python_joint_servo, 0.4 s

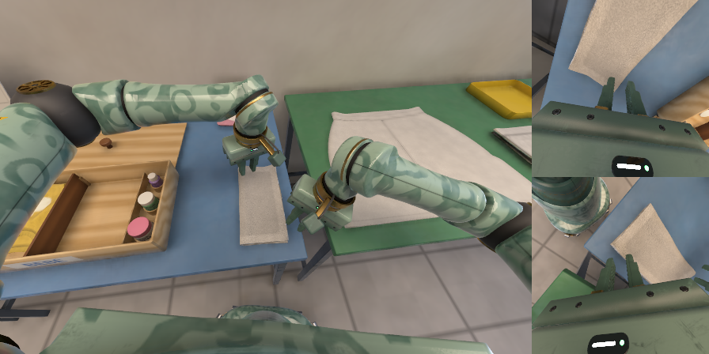R joints 64 35 -66 132 107 -109 -37, 345 -53 77, -6 35 -94, 37 88 30, 20. L joints 96 21 -92 100 -138 115 74, 486 77 87, 6 13 -99, -55 83 7, 21. Torso joints 261. Base. Head 4 54. Camera 172 5 485, 59 4 -81, 7 -100 0
right.servo_j([1.114, 0.607, -1.147, 2.297, 1.868, -1.904, -0.638])
right.gripper.move(0.020)
left.servo_j([1.677, 0.367, -1.609, 1.741, -2.409, 1.999, 1.299])
left.gripper.move(0.021)
torso.move(0.261)
base.move(0.000, 0.000, 0.000)
head.move(0.069, 0.941)

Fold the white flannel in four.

right.servo_j([1.184, 0.578, -1.209, 2.285, 1.901, -1.940, -0.348])
left.servo_j([1.584, 0.468, -1.515, 1.921, -2.436, 2.028, 1.608])
left.gripper.move(0.025)
torso.move(0.262)
head.move(0.067, 0.941)
